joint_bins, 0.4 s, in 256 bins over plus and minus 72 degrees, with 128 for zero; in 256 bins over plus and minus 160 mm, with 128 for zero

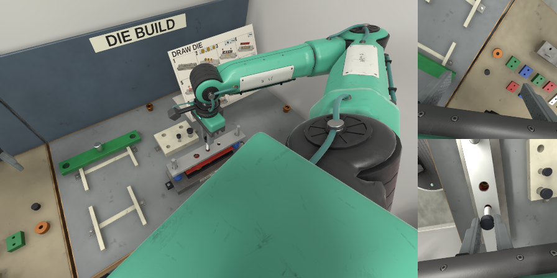R joints 62 78 -76 135 -103 85 -19, 378 -341 171, -1 0 -100, 97 -24 -1, 21. L joints 79 34 -75 98 -98 100 -109, 599 141 254, 0 0 -100, -15 99 0, 110. Torso joints 753. Base. Head -47 53. Camera 106 -56 686, 41 -44 -80, -73 -69 0

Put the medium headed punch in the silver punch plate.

126 128 127 127 126 126 128 0 128 128 128 128 128 128 128 255 128 128 128 128 128 128
